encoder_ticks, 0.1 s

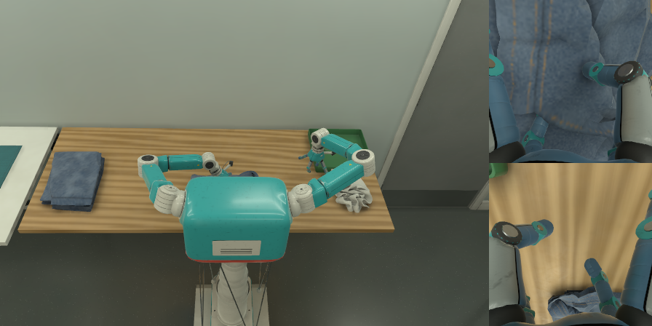R joints 84 85 -89 104 -80 76 80, 436 -413 150, -1 0 -100, -71 71 0, 50, tips 0 -32 123, 92 0 112, 0 32 123, -91 0 113. L joints 65 40 -74 109 -99 57 -20, 376 24 53, -6 -49 -87, -11 -86 49, 35, tips 0 25 122, 94 0 111, 0 -23 122, -94 0 111. Torso joints 454. Base. Camera -1010 53 1643, 70 -5 -71, -3 -100 4
2999,3015,1041,3236,1139,2910,2954,50,0,-32,123,92,0,112,0,32,123,-91,0,113,2786,2506,1210,3289,916,2700,1826,35,0,25,122,94,0,111,0,-23,122,-94,0,111,454,0,0,2048

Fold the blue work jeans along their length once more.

2999,3016,1041,3236,1139,2910,2954,50,0,-32,123,96,0,108,0,32,123,-94,0,110,2787,2514,1213,3292,923,2702,1820,29,0,22,123,96,0,108,0,-22,123,-96,0,108,454,0,0,2048
